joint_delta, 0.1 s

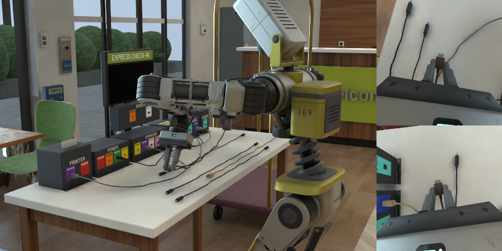R joints 94 48 -116 67 70 -72 98, 566 -466 57, 17 -47 -87, -94 -34 0, 20. L joints 96 36 -114 114 -95 99 -2, 360 227 57, -9 49 -87, 98 18 0, 20. Torso joints 390. Base. Camera -656 1470 523, 59 -78 -20, -80 -60 0

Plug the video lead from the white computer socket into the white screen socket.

R547519486547506503450480 L533477514478501515403480 T499 B500500500
